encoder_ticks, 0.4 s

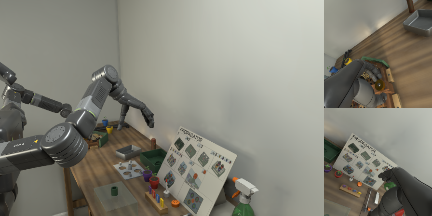R joints 108 34 -70 91 -105 96 -132, 525 -140 383, 0 0 -100, 100 9 0, 96, tips 15 -12 123, 21 106 124, 4 106 125, -13 107 122, -28 104 102. L joints 37 109 -64 100 83 -28 30, 335 625 83, -1 0 -100, -92 -40 1, 36, tips 15 -21 124, 24 -72 125, 6 -72 126, -10 -40 65, -22 -39 58. Torso joints 310. Base. Camera 343 -1151 713, 27 93 -25, 96 -28 -1
3282,2439,1253,3079,859,3137,547,96,15,-12,123,21,106,124,4,106,125,-13,107,122,-28,104,102,2474,3291,1320,3186,2991,1732,2384,36,15,-21,124,24,-72,125,6,-72,126,-10,-40,65,-22,-39,58,310,0,0,2048

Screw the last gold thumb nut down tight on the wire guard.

3281,2439,1253,3079,859,3137,547,96,15,-12,123,21,106,124,4,106,125,-13,107,122,-28,104,102,2587,3222,1302,3251,2677,1407,2947,36,15,-21,124,24,-72,125,6,-72,125,-10,-40,66,-22,-39,59,310,0,0,2048
